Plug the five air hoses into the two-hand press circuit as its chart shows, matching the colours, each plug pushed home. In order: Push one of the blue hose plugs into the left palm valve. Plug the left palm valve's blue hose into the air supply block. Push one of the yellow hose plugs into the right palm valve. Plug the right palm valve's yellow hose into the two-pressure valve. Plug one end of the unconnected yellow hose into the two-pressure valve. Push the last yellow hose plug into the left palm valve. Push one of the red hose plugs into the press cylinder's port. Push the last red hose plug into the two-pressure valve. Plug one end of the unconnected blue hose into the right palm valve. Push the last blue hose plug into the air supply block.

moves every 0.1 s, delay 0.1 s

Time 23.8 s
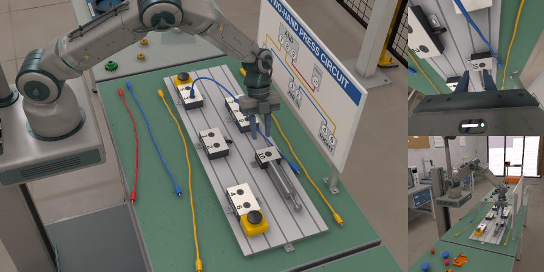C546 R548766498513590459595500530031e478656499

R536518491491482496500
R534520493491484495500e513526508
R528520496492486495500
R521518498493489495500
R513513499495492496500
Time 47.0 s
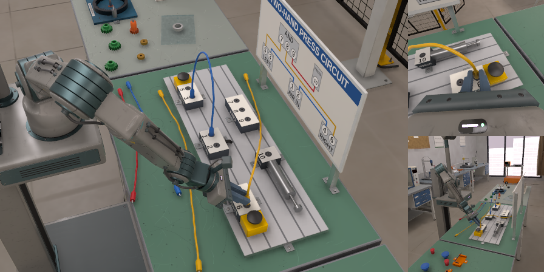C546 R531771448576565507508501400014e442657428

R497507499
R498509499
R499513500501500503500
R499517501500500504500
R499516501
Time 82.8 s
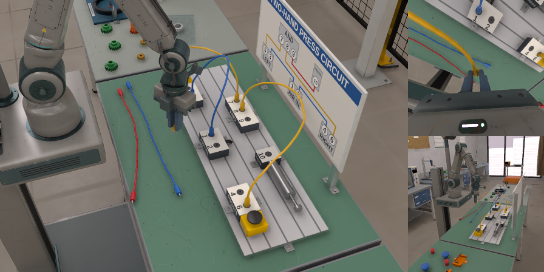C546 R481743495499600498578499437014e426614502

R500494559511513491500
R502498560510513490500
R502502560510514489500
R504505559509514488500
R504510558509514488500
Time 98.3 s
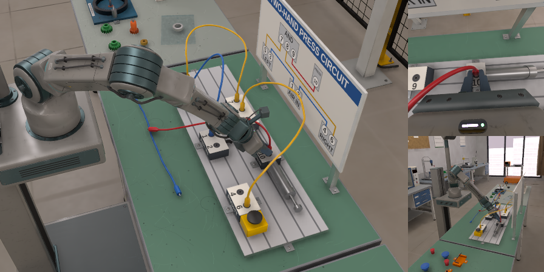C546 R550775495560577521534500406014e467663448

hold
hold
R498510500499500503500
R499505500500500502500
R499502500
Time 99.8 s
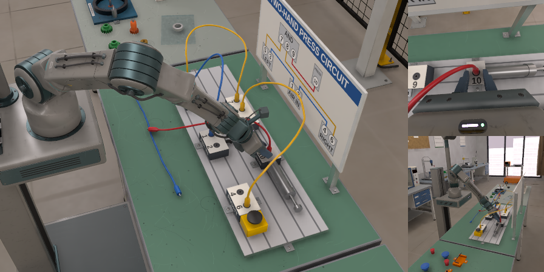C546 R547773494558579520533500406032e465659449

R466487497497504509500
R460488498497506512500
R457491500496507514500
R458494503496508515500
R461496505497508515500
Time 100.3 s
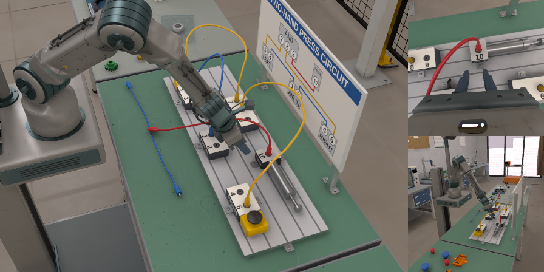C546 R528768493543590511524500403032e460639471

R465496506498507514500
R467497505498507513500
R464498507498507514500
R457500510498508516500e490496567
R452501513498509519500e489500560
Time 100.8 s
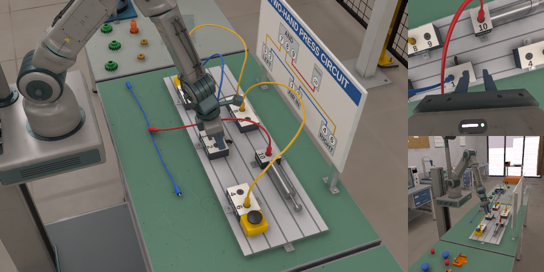C546 R510767497522598504512501401032e456631507

R451502515498510520500e490503552
R452503517499509520500e491506544
R452504520499509520500e493507536
R453505522500509520500e496508529
R455506524501509519500e499509524
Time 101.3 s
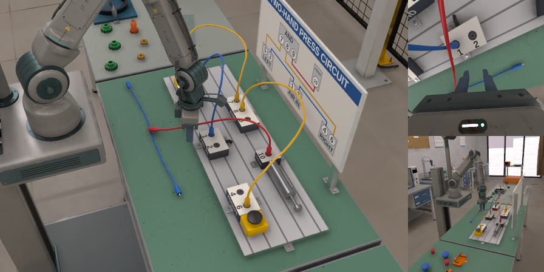C546 R486768506489599501495500400032e452633527

R457507527502509519500
R459508530503510519500
R462510532503509519500
R466512532504509518500
R472513531504508516500
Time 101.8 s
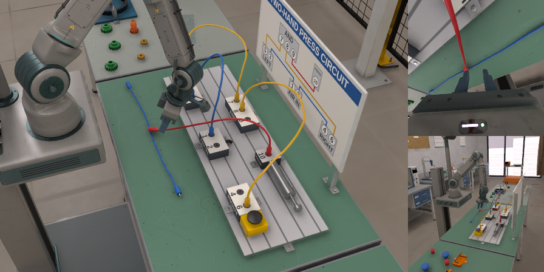C546 R466772520459591509479500402032e455640535

R478513526504508514500
R485512518503506511500
R492509511502503507500
R496505505501501503500
R499502502
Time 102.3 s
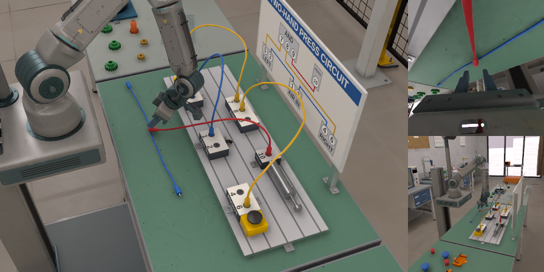C546 R459777529446583516471500404032e461648538

hold
hold
hold
R500504499500501500500
R500510499
R500516498500502500500e510515503
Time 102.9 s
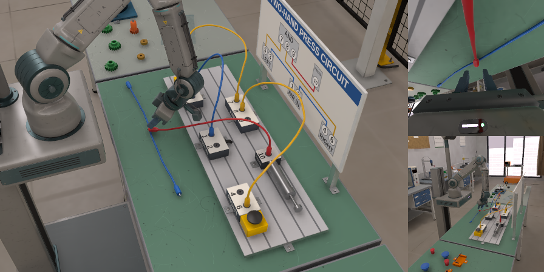C546 R459778529446583517470500405032e461648538

R500519499
R500517499
R500511500
R500505499
hold
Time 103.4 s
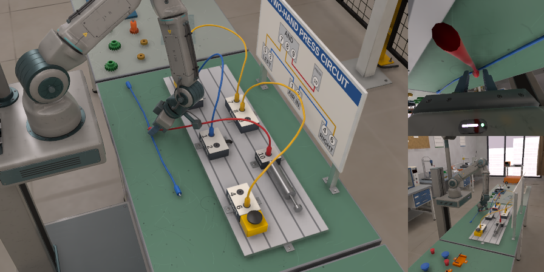C546 R459786528446582518469500405032e466655539

hold
R500500500500500500468
hold
hold
hold
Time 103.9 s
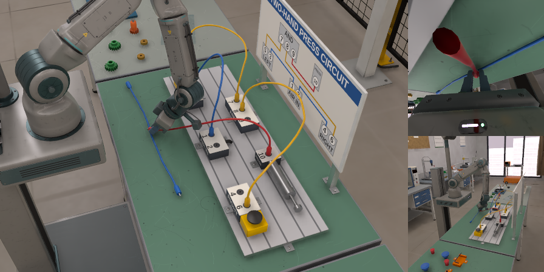C546 R459786528446583517469500405013e466655539

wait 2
R501497499
R501493497500499499500
R503487490500498498500
R505482481499495496500
R511478469498492493500
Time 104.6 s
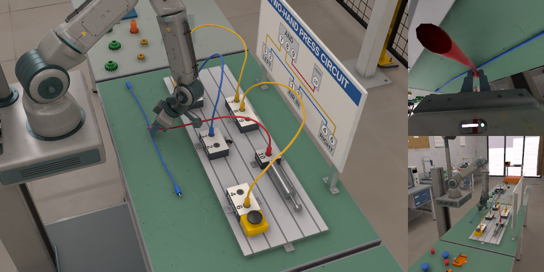C546 R460781524448584516472500404013e464650537

R516476461497489490500
R521477457498487489500
R526479458498485488500e487479487
R530481461498484487500e488482487
R532482466499484486500e489483487
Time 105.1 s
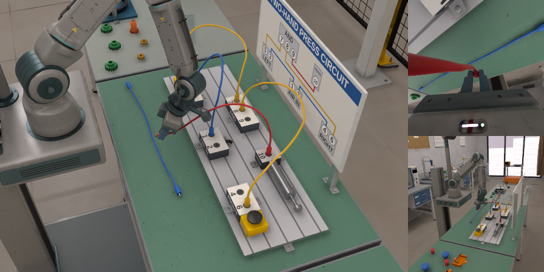C546 R471770505464593503494501400013e457639530

R534484471500484486500e491484484
R535485476500484486500
R537487482501484487500
R537487486502485487500
R538489490503485487500
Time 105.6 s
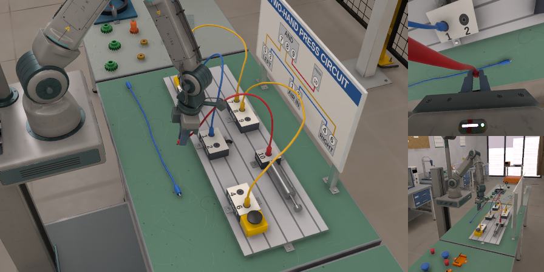C546 R489763494486599498522501402013e454632521

R538490494503484486500
R538491499504484487500
R538492502505484487500
R538493506506484488500
R537494509507484488500
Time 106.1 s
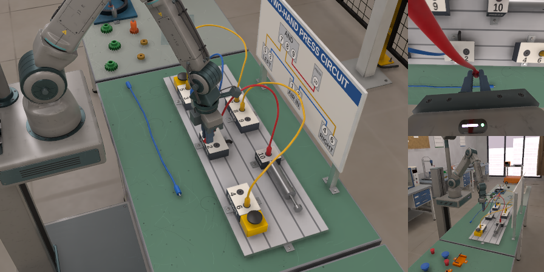C546 R508759493508600504548500412013e454630510

R537496514507485488500
R535497517508485488500
R534499522509484489500
R532500525509484490500e512510475
R530503530510485490500e514513476
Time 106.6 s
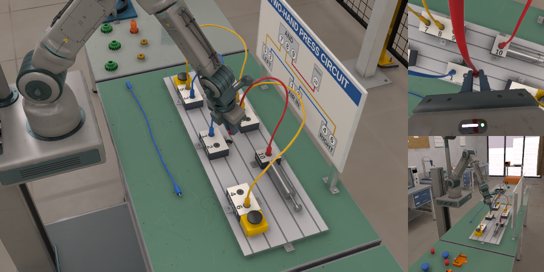C546 R526758502522595522570500429013e458632497

R527505534511485490500e516516475
R523508537511485491500e518519473
R519510540512485492500e519523473
R513514542512485492500e520527473
R509516541512486493500e520529473
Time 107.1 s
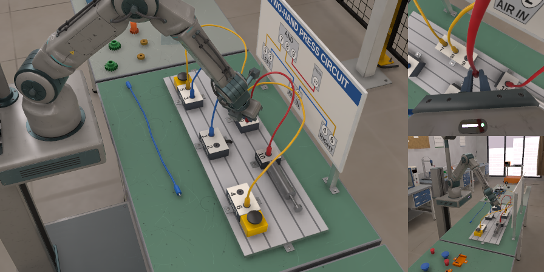C546 R536762521527584546586500449013e467642485

R504516535510489494500e518528476
R501515527509491496500
R498512517506494497500
R498507509504497499500
R499503504
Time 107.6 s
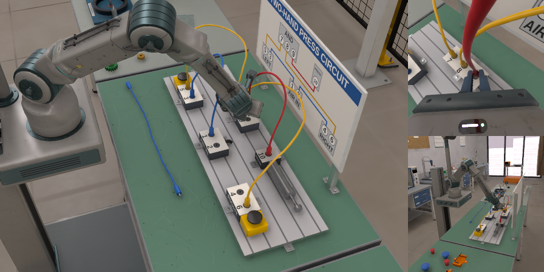C546 R537769533525576560592500461013e473653476

R499501502500499500500
hold
hold
hold
R499502499501500500500
R498504498502500500500
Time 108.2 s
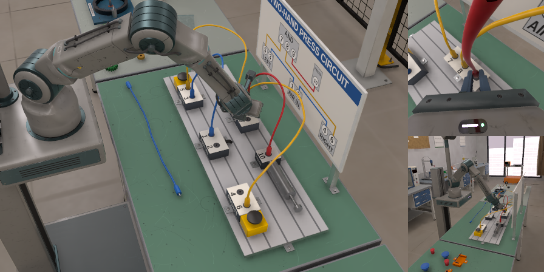C546 R537769534525575561593500462013e474654476

R498506497502500500500
R499507499
R500508500501500500500
R500508501
R500506501
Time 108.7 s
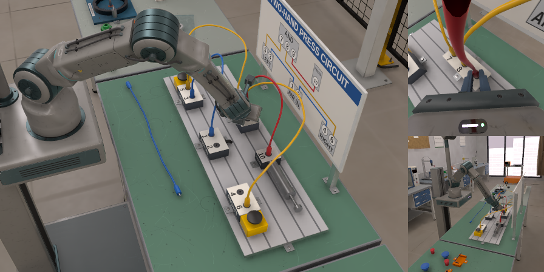C546 R536773533525574563593501462013e475658472

R500505502
R499506499
R499506496
R499507496499500501500
R500509498
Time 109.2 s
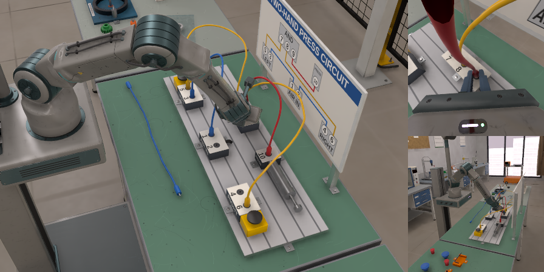C546 R537773533525573564593501463013e475659471

R500514498497500502500
R499517498
R499517498
R498514498497500501500
hold
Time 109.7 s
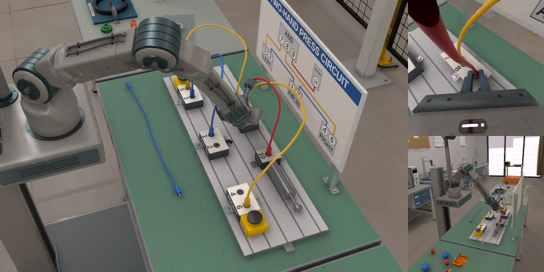C546 R537775533525573563593501463014e476661471

hold
R499509498498500502500
R499505498
R499501498499500501500
R499498498
hold
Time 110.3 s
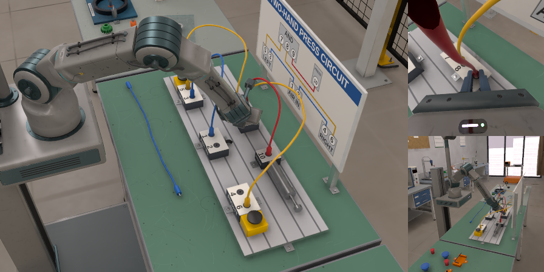C546 R537775533525573563593501463014e476660471

hold
R499498499499500500518
R499499498
R498497496
R498497493
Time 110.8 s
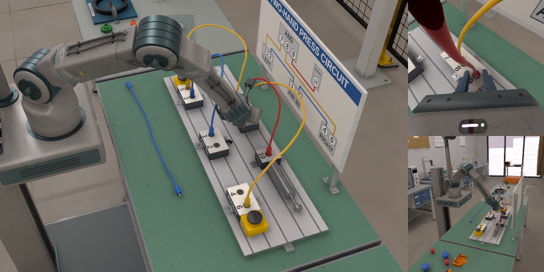C546 R537775533525574563593501463032e476659471

R496493487498499501500
R494490479495498502500
R493488472491495503500
R492489466488493504500
R491491464485492505500
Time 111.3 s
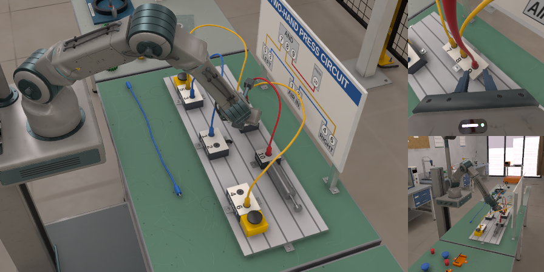C546 R534771523520580557594500467032e472650477

R489493464483491506500
R487495467482491505500
R485496469482491504500
R481498470481491503500e492487531
R479498472481490503500
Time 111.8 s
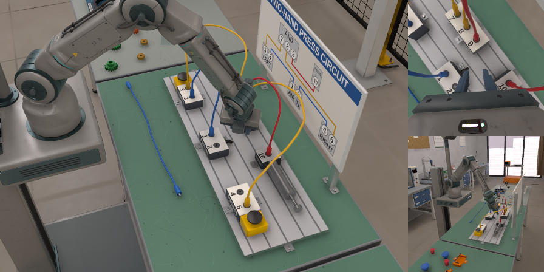C546 R528767506506594534598500482032e468642491

R477499474481490503500
R476500474481491502500
R474501475481491502500
R473501477481491501500
R472502478481491500500
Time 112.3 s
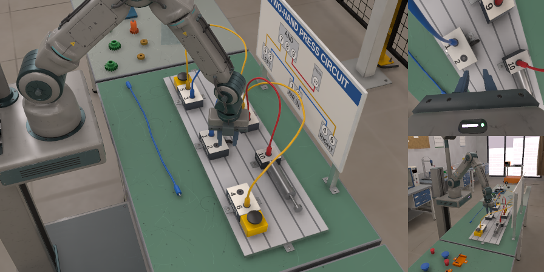C546 R516767493500600502600500498032e463637505

R471504478481491500500
R470505478481491499500
R470506479481491499500
R470506479481491498500
R470507479481491497500
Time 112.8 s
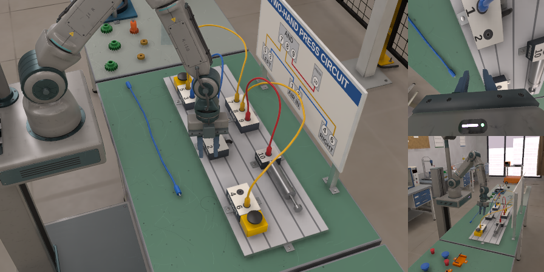C546 R502768482504596471599500513032e458637523

R470509480481491496500
R471510480481490496500
R474512481482490496500
R476514481482491495500
R481515483484492495500
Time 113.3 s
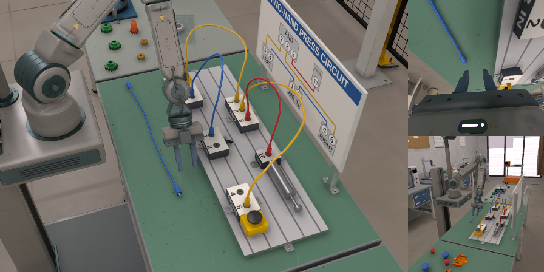C546 R489772473516583447596500528032e456650547

R485515487487493495500e494560545
R491511491491495497500e496543527
R495508494494497498500
R498504498
hold
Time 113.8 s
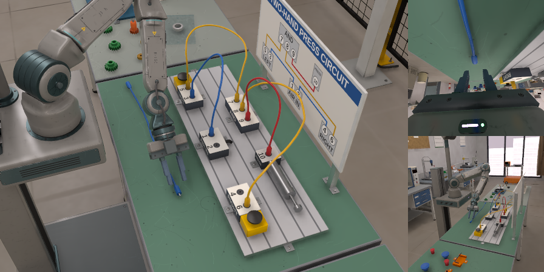C546 R483778467528569433592500539032e453676568

hold
hold
R500505500
R500510499
R500516499
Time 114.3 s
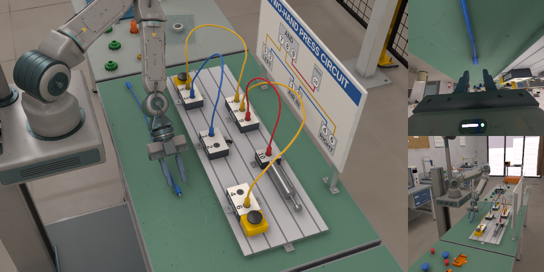C546 R482780467528569433592500539032e454678568

R500518499
R500516500
R500511500
hold
hold
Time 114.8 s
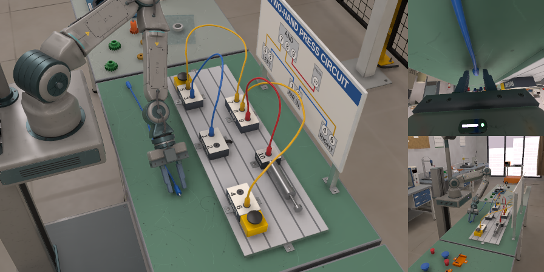C546 R482787467528569433592500539032e456685568

R500500500
R500500500500500500468
hold
hold
hold
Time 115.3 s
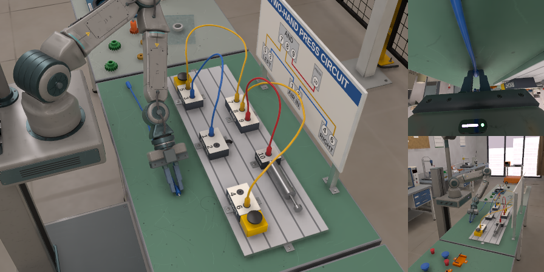C546 R482787467528569433592500539013e456685568

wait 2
R500497500501500500500
R501493500501501500500
R502486499503503501500
R503480499506506502500
R505476499510510503500
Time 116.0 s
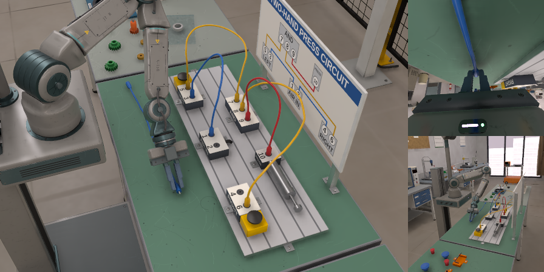C546 R483782467524572435594500535013e457675564

R508476498512513504500
R510478498513514504500
R511481498514515503500
R512483498515515502500
R513484498515515501500
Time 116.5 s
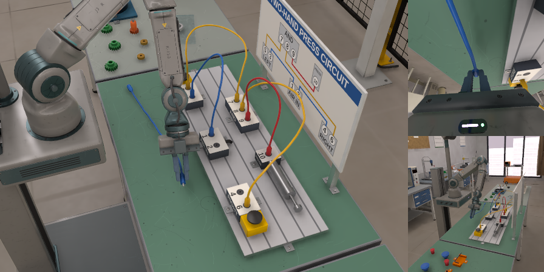C546 R488772466506586450599500511013e461646536

R513485498515515501500
R513487498515515500500
R514488498515515499500
R514489498515514498500e496486456
R515489498515514497500e496490461
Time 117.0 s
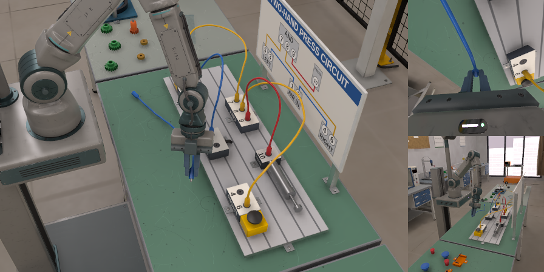C546 R494766465496595470599500487013e460635514

R515491498514515497500e496493462
R516492497514515496500e496495463
R516493497514515495500
R516493497514515494500
R516494497514515494500
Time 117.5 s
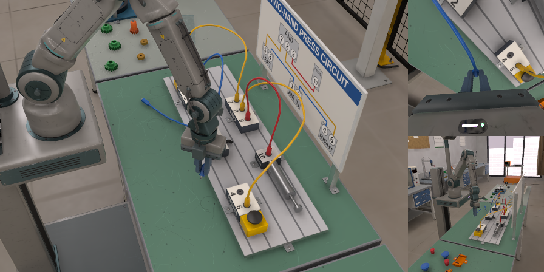C546 R501762464499600495593500462013e458632496

R516495497513515493500
R517496497513515493500
R516498498512515492500
R517499497512515491500
R517500496511515490500
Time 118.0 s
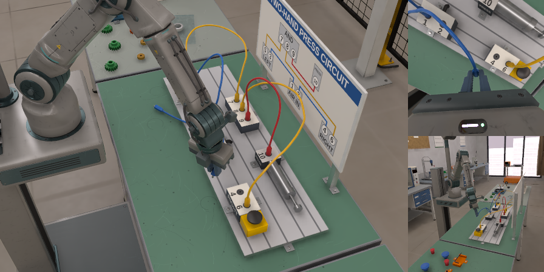C546 R510760462514597517578500437013e455632478

R517500496511514490500
R517502496510514489500
R517503497510515489500
R517505496509515488500
R517507496509515488500
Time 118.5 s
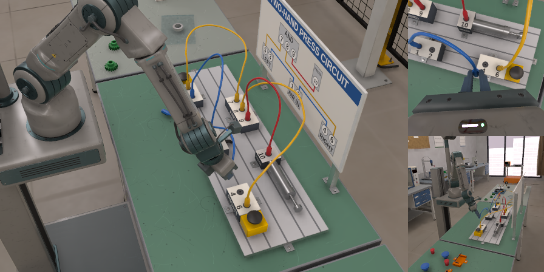C546 R518761461535590527561500421013e452634466

R516509496508515487500
R515511496507515487500
R512511497506513489500e486525454
R509512498505511491500e502517482
R507510499504508492500e514508504
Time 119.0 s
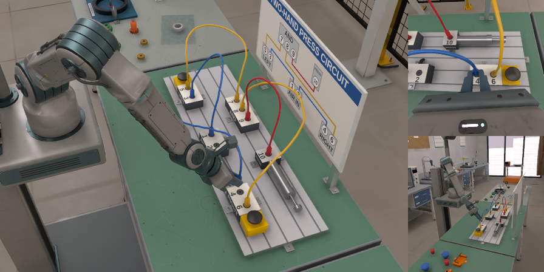C546 R526767459560576526539501408013e446645442

R505508499502506494500e516504511
R502504498e511502509
R501502499500502499500e505501504
Re501500501
R500500500500500500500
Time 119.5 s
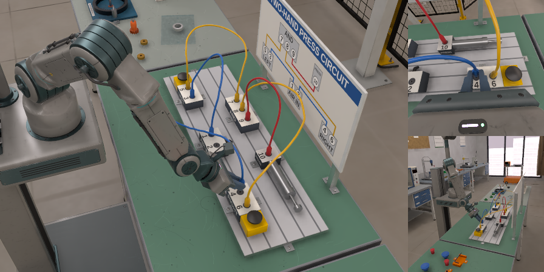C546 R527769458566572523533500406013e451646445

hold
hold
R498502500e502501502
R497504500501500501500e504501503
R498507501e507503504
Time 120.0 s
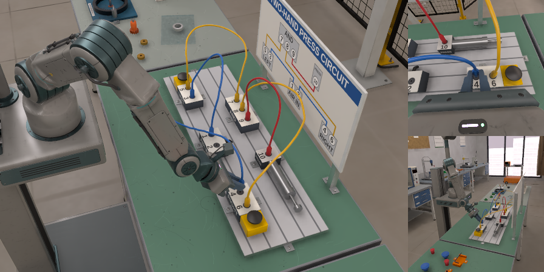C546 R527769458565572524534500406013e451646445

R500507501e509504505
R500508500e509505506
R500507500e509504506
R501506501e509504507
R501505502e509502508
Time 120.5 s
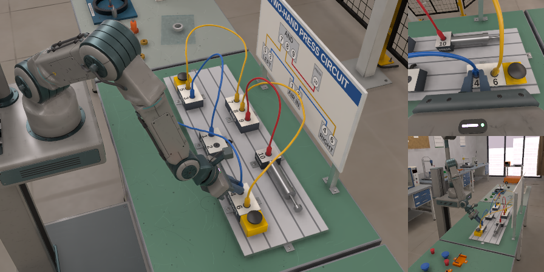C546 R527773459565572524534501406013e455648448

R499505500e507502507
R497505498e506502505
R498506498e506503505
R500508498e508504507
R500512499499500503500e510506508
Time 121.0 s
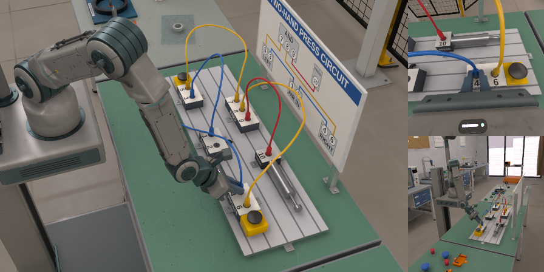C546 R527774459566571525534501406013e458649451

R499517499e512508507
R499516500499501503500
hold
hold
hold
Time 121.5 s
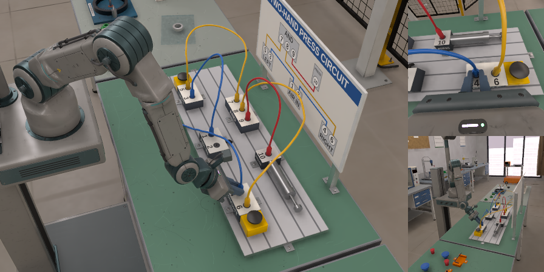C546 R527775459566571525534501406013e460650453

R499508499
R500504499500500502500e504500506
R500501499e505498510
R500499499e504497510
hold
hold
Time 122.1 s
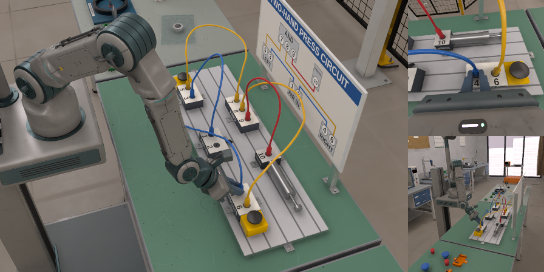C546 R527775459565572525534501406013e462649456

R500499499500501500518
R499499499
R497498498
R493496499499500501500
R487492499499500503500
